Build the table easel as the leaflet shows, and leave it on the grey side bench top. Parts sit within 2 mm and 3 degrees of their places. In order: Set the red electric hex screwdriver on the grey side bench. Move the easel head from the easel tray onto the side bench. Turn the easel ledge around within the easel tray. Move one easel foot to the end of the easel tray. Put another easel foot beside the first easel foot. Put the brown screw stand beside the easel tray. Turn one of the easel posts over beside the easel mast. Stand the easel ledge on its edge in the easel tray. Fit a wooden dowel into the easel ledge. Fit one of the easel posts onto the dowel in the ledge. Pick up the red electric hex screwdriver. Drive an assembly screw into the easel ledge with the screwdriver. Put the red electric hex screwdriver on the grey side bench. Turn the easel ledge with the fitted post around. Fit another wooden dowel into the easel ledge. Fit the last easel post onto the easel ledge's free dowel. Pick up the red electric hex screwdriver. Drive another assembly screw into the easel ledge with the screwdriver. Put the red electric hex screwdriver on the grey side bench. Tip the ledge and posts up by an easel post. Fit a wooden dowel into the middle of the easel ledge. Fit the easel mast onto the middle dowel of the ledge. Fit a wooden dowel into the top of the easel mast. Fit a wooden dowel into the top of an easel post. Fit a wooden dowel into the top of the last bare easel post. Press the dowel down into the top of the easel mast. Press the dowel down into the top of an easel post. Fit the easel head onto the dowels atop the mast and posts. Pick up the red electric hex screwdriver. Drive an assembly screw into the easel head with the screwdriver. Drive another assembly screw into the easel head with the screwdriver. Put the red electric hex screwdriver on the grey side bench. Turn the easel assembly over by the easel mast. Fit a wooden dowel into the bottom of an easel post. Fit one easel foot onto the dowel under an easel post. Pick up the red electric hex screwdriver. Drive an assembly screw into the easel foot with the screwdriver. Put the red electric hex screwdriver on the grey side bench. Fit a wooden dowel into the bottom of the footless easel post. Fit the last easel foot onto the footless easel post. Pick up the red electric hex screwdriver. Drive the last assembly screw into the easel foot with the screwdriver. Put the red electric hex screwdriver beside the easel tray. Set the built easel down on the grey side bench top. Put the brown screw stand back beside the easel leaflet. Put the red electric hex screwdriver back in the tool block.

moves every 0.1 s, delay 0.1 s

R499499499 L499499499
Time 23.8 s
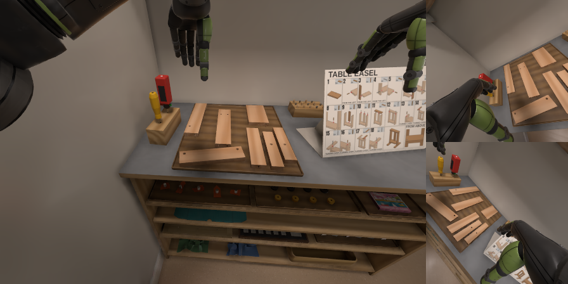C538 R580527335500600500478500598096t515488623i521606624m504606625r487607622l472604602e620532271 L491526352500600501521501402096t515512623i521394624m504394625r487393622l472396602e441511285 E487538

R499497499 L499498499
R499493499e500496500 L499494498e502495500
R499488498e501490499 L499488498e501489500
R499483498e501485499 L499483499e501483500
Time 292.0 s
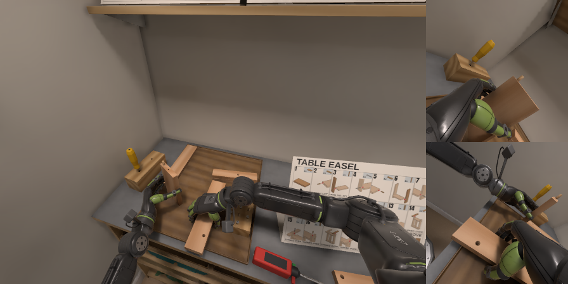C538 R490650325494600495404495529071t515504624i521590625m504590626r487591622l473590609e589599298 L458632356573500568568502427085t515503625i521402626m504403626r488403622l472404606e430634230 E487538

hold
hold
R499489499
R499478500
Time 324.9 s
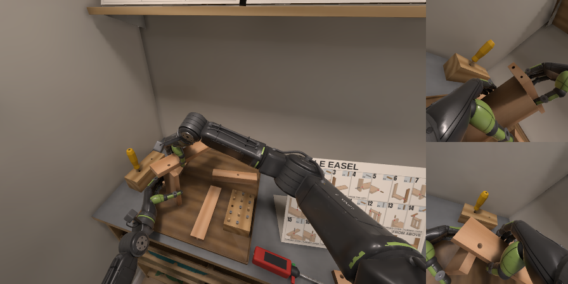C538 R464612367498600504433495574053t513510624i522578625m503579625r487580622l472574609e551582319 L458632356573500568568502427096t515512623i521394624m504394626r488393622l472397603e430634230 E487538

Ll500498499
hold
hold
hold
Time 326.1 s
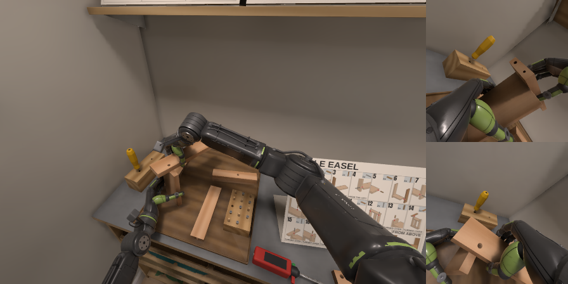C538 R464612367498600504433495574053t513510624i522578625m503579625r487580622l472574609e551582319 L460636357575501567567502425096t515512623i521394624m504394626r488393622l472395602e428634233 E487538

L503508502
L503504501i500501501
hold
Li500503501
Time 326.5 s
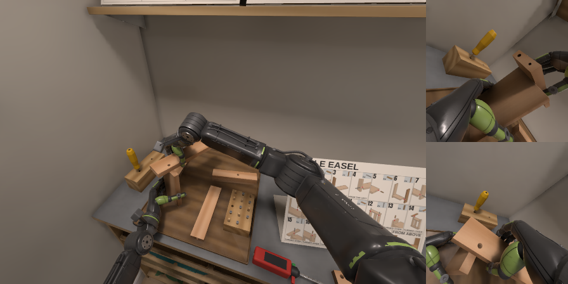C538 R464612367498600504433495574053t513510624i522578625m503579625r487580622l472574609e551582318 L461638358575503567567501425096t515512623i521391623m504394626r488393622l472395602e429634234 E487538

L501500499t500490502i500508503m500505500r500505500l500503502
Li500507502
Lt499495501l500504502
L502500499500501500500t499499500i499503501m500504499r500503499l500504502
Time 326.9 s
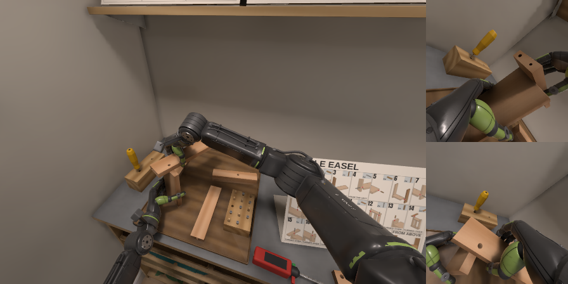C538 R464612367498600504433495574053t513510624i522578625m503579625r487580622l472573609e551582318 L461638358574503567567501426096t515508624i522392623m504399626r488398622l472399604e429634234 E487538

Lm500504500r500503499l500502501
Lm500505500r500504500l500497498
Lm500505500r500506500
Lm500505500l500497498
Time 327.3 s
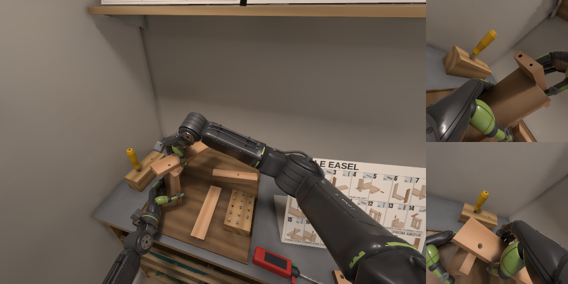C538 R464612367498600504433495574053t513510624i522578625m503579625r487580622l472573609e551582318 L461638358575503566566502425095t515508624i521392623m504405625r488403622l472398603e428633234 E487538

Lm500505500r500501500l500497499
Lm500505500r500499500
Lt500495501i500503501m501500500r500501500
Lt500475503i500513504m500504500r500504501l500501501
Lt502454499i499524506m500510499r500507501l500502501
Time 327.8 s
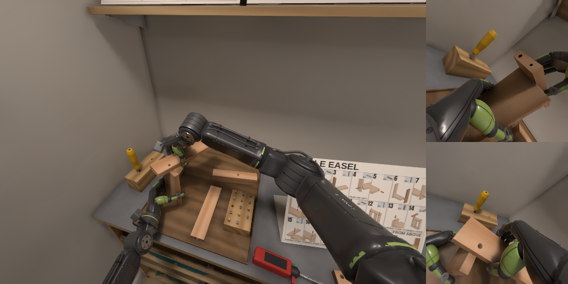C538 R464612367498600504433495574053t513510624i522578625m503579625r487580622l472573609e551582318 L461638358575503566566502425091t515506624i521392623m504408625r488404621l472395602e428633234 E487538

Lt503440492i499534506m500516498r500509501l500503501
Lm500516498l500503502
Lt502445492i499533505m500516498r500510500l500504502
hold
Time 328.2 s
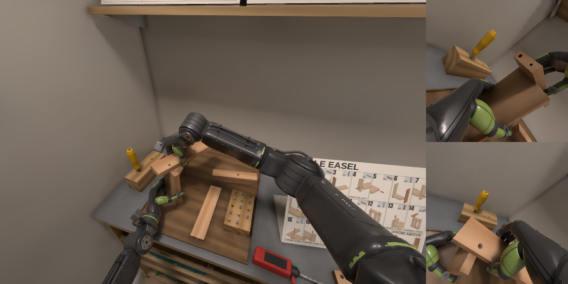C538 R464612367498600504433495574053t512511624i522578625m503579625r487580622l472573609e551582318 L461638358575502566566502425084t516501625i521394624m504409625r488404622l472399604e427633234 E487538

Ll500502501
Lr501511501l499500500
R499509495
R499506496
R500502497
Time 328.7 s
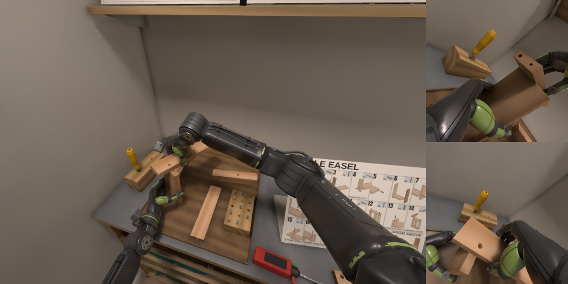C538 R464612367498600504433496574053t512511624i522578625m503579625r487580622l472573609e551582318 L461638358575502566566502425083t516501624i521395624m504410625r488405622l472399604e427633234 E487538

hold
Rt505541490i499479496m501487497r501495499
Rt501514499i499493499m500496499r500498500 Lt501446491m501515498
Rt500499500i500501500m500501500r500501500l500501500 Ll501500500
Rt500497500i500503500m500503500r500503500l500504500
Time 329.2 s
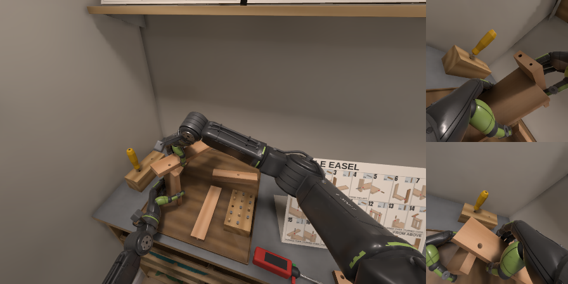C538 R464612366498600504433496574055t513510624i521579625m503580625r487581622l472573609e551582318 L461638358575502566566502425083t516500624i521395624m504410625r488405622l472399604e427633234 E487538

Rt500496499i501504500m500505500r500505500l500506500
Rt502488499i500514500m500514500r500513500l501517500 Lt500446492i498530504l500503501
Rt502493500i500510500m500509500r500508500l501513500
Rt502498501i499504500m501503500r500503499 Ll499501501
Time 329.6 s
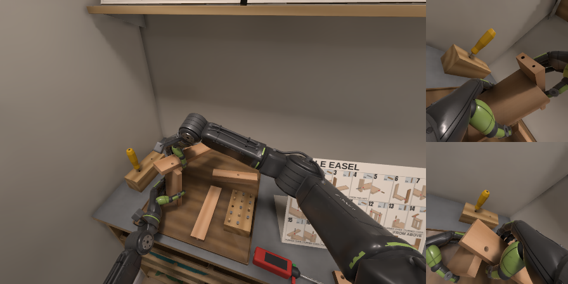C538 R464613366498600503433496574075t513501624i522590626m503591626r487591622l472588609e551582318 L462638358575503566566502425082t516500624i521396625m504411626r488406622l473399604e428633234 E487538

Rt501503501l500502499 L498500498
Rt501503500i500498500
Rm500499500
Rt500501500 Li499528504l500503502
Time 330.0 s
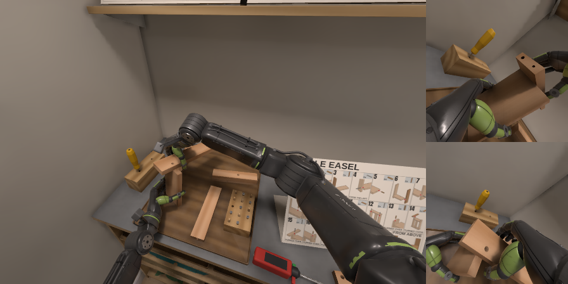C538 R464613366498600503433496574073t515502624i521590625m504591626r487591621l473589609e551582318 L462638358575503566566502425081t515500624i521397625m504411626r488406622l472397603e428633234 E487538

Rt500501500
Lm500513498l500504502
hold
Ll500505503
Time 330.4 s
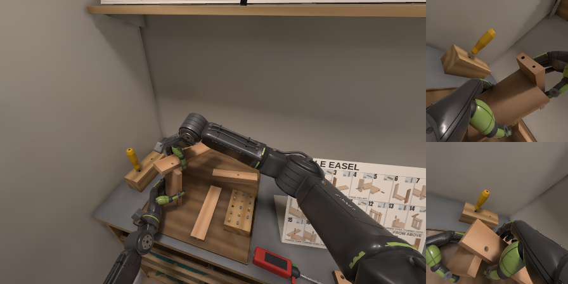C538 R464613366498600503433496574071t515504624i521590625m504590626r487591621l473588609e551582318 L462638358575503566566502425081t516500624i521397625m504411626r488406622l472397603e429633234 E487538

hold
hold
hold
R500491499
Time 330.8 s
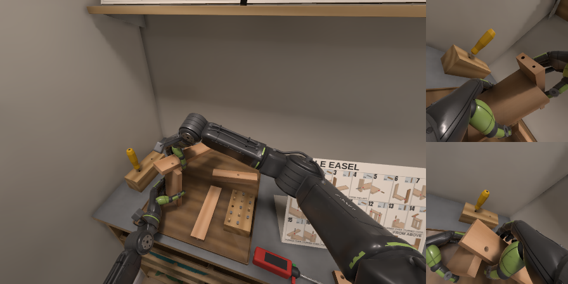C538 R464613366498600503433496574071t515504624i521590625m504590626r487591621l473588609e551582318 L462638358575503566566502425081t516500624i521397625m503411626r488406622l473398603e428633234 E487538

R501483499
R501477500
R502477500
R501480500
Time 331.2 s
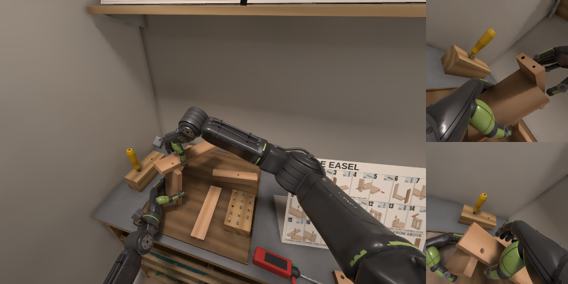C538 R465606366498600503433496574071t515504624i521590625m504590626r487591621l473588609e551578319 L462638358575503566566502425081t516500624i521397625m503411626r488406622l473398603e428633234 E487538

R501486499
R500490499
R500493499
hold
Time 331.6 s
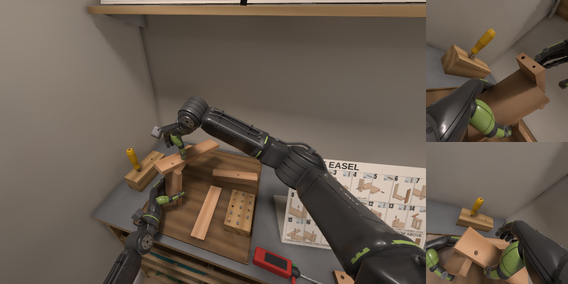C538 R465600366498600503433496574071t515504624i521590625m504590626r487591621l473588609e551576320 L462638358575503566566502425081t516500624i521397625m503411626r488406622l473398603e428633234 E487538

hold
hold
Li499527504m501513498l499505502
hold
R501499499 Lt500446491l499502501
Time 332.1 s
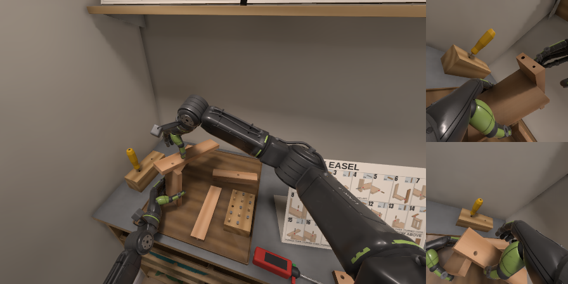C538 R465600366498600503433496574071t515504624i521590625m504590626r487591621l473588609e551576320 L462638358575503566566502425081t515500624i521397625m504411626r488406622l472399604e428633234 E487538

Ll499503502
Ll499508504
Ll499503501
Li499526504l500504502
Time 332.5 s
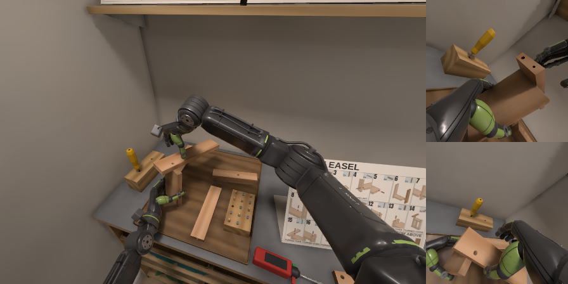C538 R465600366498600503433496574071t515504624i521590625m504590626r487591621l473588609e551576320 L462638358575503566566502425081t515500624i521397625m504411626r488406622l472399604e428633234 E487538

Ll500501501
L497500497502500497500
L495500495504500494500l499505502
L495499495505499493500l499507503
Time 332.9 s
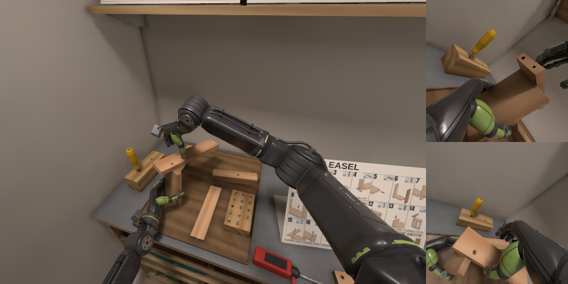C538 R465600366498600503433496574071t515504624i521590625m504590626r487591621l473588609e551576320 L461638357575498566566502425081t515500624i521397625m504411626r488406622l472397603e425632234 E487538

L495499496505499493500
L497499496504500495500l500508504
L498499497502500496500
hold
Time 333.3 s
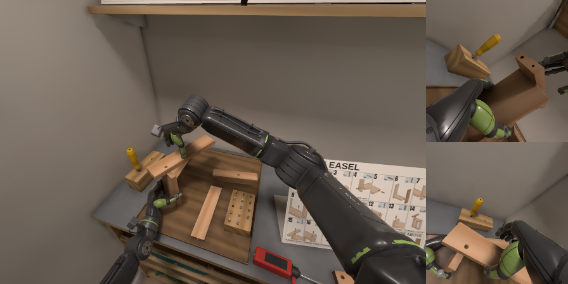C538 R465600366498600503433496574071t515504624i521590625m504590626r487591621l473588609e551576320 L460638356575490566566501425081t515501624i521397625m504411626r488407622l472398604e421631235 E487538

hold
hold
R503498496497494500500t500504500i500497500m500497500r500496500l499500500
R506496492494489499500t500506500i500495500m500495500r500494500l499498500
R509495491493486499500t500506500i500495500m500495500r500494500l499498500
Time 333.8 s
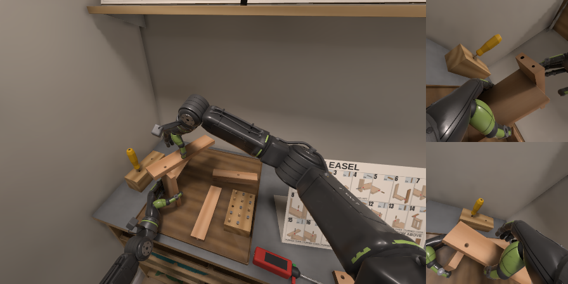C538 R466600365498600500428499570067t515506624i521588625m504589626r487589621l473587610e552575320 L460638356575489566566501425081t515501624i521397625m504411626r488407622l472398604e421631235 E487538

R509495490493484499500t500505500i500495500m500495500r500495500l500500499
R509495490492484499500t500501500i500499500m500499500r500496500l500500498 Lt499446491i499525504r501509500
R509495489492484499500t500513499i500494500m500496499l499501498
R509496488492484499500t500501500i500499500m500499500l499503498
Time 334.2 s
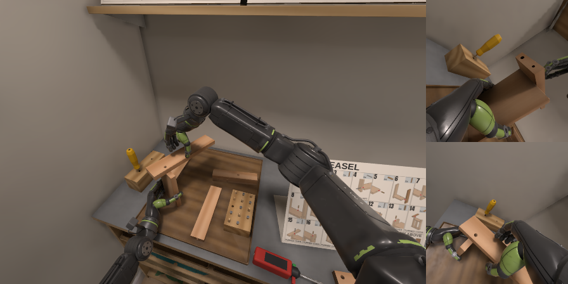C538 R470598361501599489414507551057t515511624i521583625m504584626r487582621l473582610e553574320 L460638356575489566566501425081t515501624i521397625m504411626r488407622l472398604e421631235 E487538

R510497488492484499500t501519497i500489499m500493499l499501499
R511498487492483499500t500496500i500501500m500499500
R513499487492483498500i500502500l500499500
R514500486492484498500
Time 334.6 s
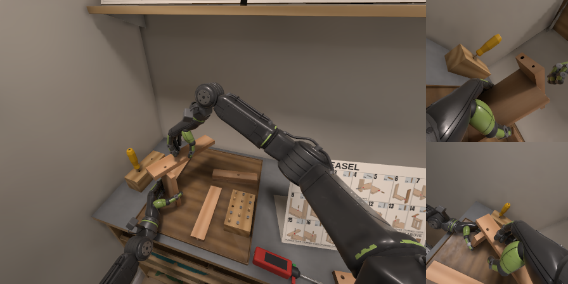C538 R475597355507597478404513526044t515520624i521578625m504580625r487582621l472583609e552573320 L460638356575489566566501425081t515501624i521397625m504411626r488407622l472398604e421631235 E487538

R515502485492484499500
R517504483492484499500
R518505482492485498500
R520507482492485498500
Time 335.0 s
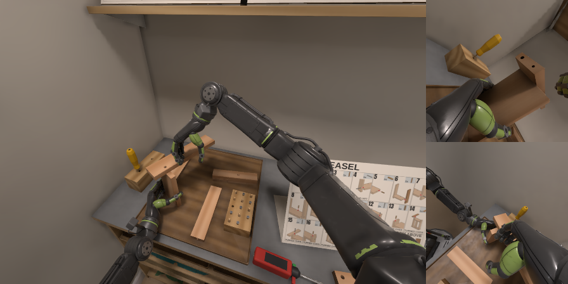C538 R482599348516594470401517500052t515513624i521580625m504581625r487582621l472583609e553575320 L460638356575489566566501425081t515501624i520397625m504411626r488407622l472398604e421631235 E487538

R522509481492484498500
R524511478492484499500e510507498
R527513477493485499500e517505498 Li500524504
R530516475493485498500e522501498
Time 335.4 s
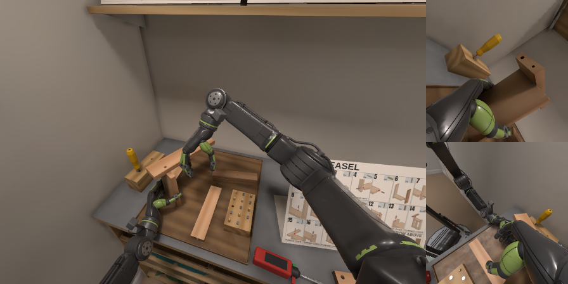C538 R492603340526590464405517475052t515513624i521580625m504581625r487582621l472583609e558578319 L460638356575489566566501425081t515501624i521397625m504411626r488407622l472398604e421631235 E487538

R532518473492484498500e526497497
R533519472492484499500e526498496
R533519472492484499500e523498496
R533520472492484498500e521499495
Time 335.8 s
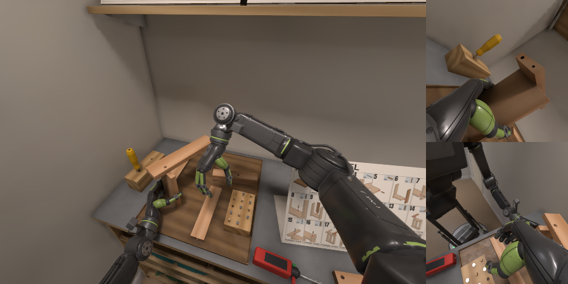C538 R507611328536585462414515451052t515513624i521580625m504581625r487582621l472583609e569577317 L460638356575489566566501425081t515501624i521397625m504411626r488407622l472398604e421631235 E487538

R533520472492484498500e519499495
R533520472492484499500e517497496
R533519472492484499500e516495496
R533519472492484498500e515498495
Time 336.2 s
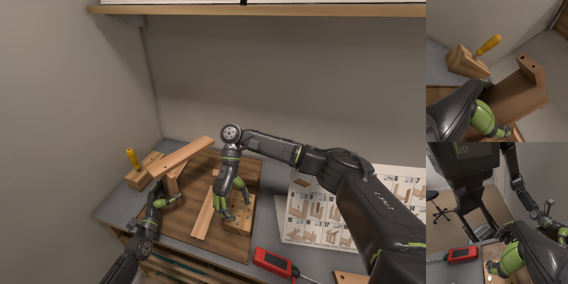C538 R521620316547580463430509430052t515513624i521580625m504581625r487582621l472583609e578576315 L460638356575489566566501425081t515501624i521397625m504411626r488407622l472398604e421631235 E487538

R533519472492484498500e513499495
R533519471492484498500e512500495
R532518472492484499500e510499496
R529517475493486499500e508498497
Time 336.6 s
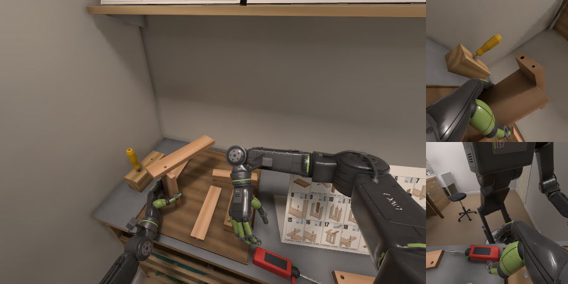C538 R536629304558574467449501414052t515513624i521580625m504581625r487582621l472583609e584575312 L460638356575489566566501425081t515501624i521397625m504411626r488407622l472398604e421631235 E487538

R525514479494488499500e506500497
R519510483496491499500e504500498
R513507487497493499500e501498500
R508504492498496500500e499498501 Lt498446492i500523504m501512499l499507503
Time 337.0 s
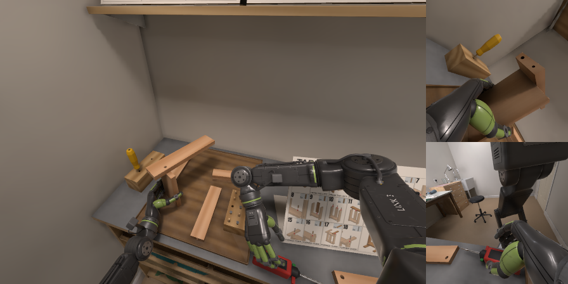C538 R547635296564571471464494407052t515513624i521580625m504581625r487582621l472583609e586575312 L460638356575489566566501425081t515501624i521397625m504411626r488407622l472398604e421631235 E487538

R504502495499498500500
hold
R500500499
R500499499 Li500522504l499509504
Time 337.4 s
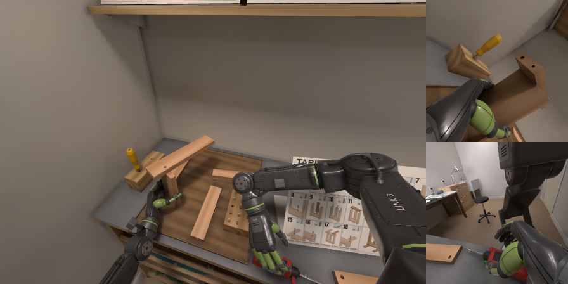C538 R549636295565570472467493406052t515513624i521580625m504581625r487582621l472583609e586575312 L459638356574490566566501425082t515501624i521397625m504411626r488407622l472398604e421631235 E487538

R500499499
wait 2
R499508498
R498518497
R497524496
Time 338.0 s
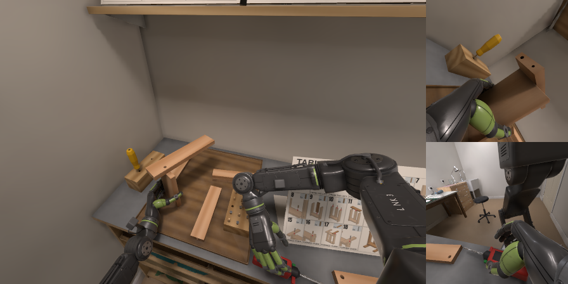C538 R549639295565570472467493406052t515513624i521580625m504581625r487582621l472583609e585577311 L459638356574490566566501425082t515501624i521397625m504411626r488407622l472398604e421631235 E487538

R498525496
R499522497
R500516499
R500510499500500500500
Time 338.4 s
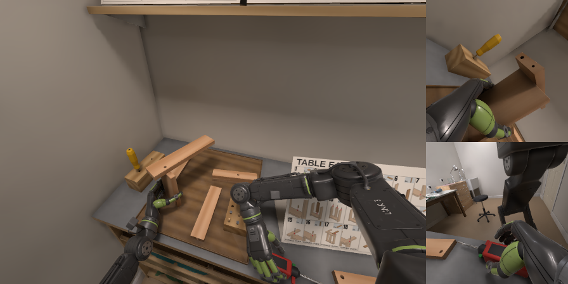C538 R548649294565570472467493406052t515513624i521580625m504581625r487582621l472583609e582582311 L459638356574490566566501425082t515501624i521397625m504411626r488407622l472398604e421631235 E487538

R499506499
R499503499
R500500499
hold
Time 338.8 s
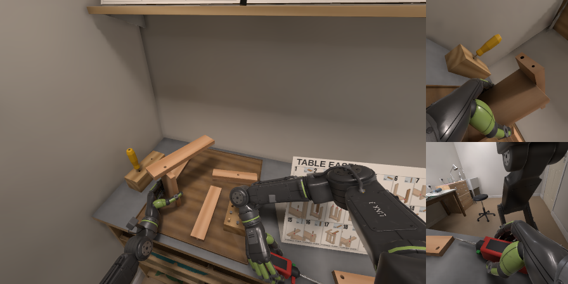C538 R548652294565570471467493406052t515513624i521580625m504581625r487582621l472583609e581584311 L460638356574490566566501425082t515501624i521397625m504411626r488407622l472398604e421631235 E487538

Rt500505500i500495500m500495500r500495500l500494500 Lm500512498l500509504
hold
Rt500505500i500495500m500495500r500495500l500494500
Rt500504500i500495500m500495500r500495500l500494500
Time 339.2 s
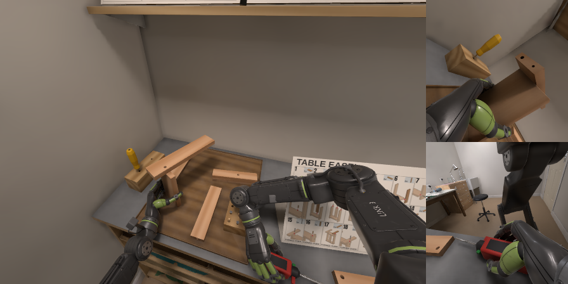C538 R548652294565570472467493406043t515518624i521576625m504576625r487577621l472577609e581584311 L460638356574490566566501425082t515501624i521397625m504411626r488407622l472398604e421631235 E487538

Ri500495500m500495500r500495500l500494500
Rt500503500i500501500m500495500r500495500l500494500
Rt500507499i500496499m500499499r500496500l500498500
Rt502523494i499487497m500495498
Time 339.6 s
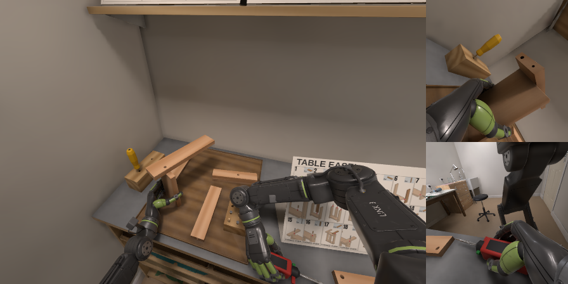C538 R548652294565570472467493406038t515520624i521574625m504573625r487571621l473571609e581584311 L460638356574490566566501425082t515501624i521397625m504411626r488407622l472398604e421631235 E487538

Rt503537488i499479495m500491497r501495499
Rt504539485i499478494m500489497r501494499
Rt504540484i500476493m500487496l499498500
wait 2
Rr500493498
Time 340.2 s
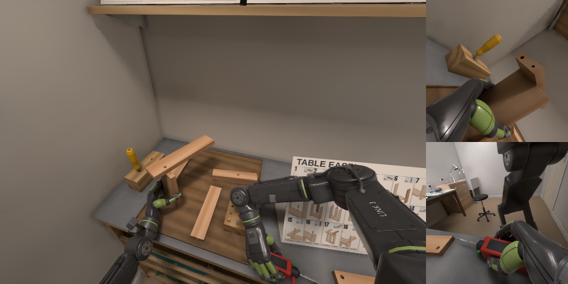C538 R548652294565570472467493406036t516522624i522573625m504572625r488571622l473571609e581584311 L460638356574490566566501425082t515501624i521397625m504411626r488407622l472398604e421631235 E487538

hold
hold
R500489499e501492503
R500479499
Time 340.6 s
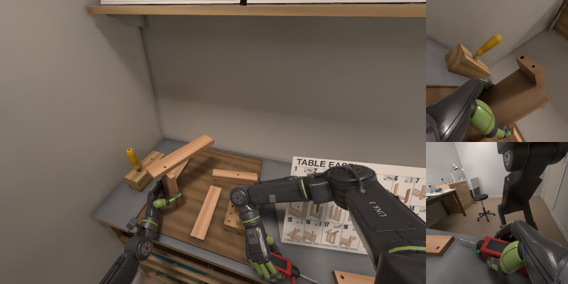C538 R548651294565570472467493406036t516522624i522573625m504572625r487571621l473570609e581582311 L460638356574490566566501425082t515501624i521397625m504411626r488407622l472398604e421631235 E487538

R499471500
R498467500501500501500
R497466502503501505500
R496468504505501510500
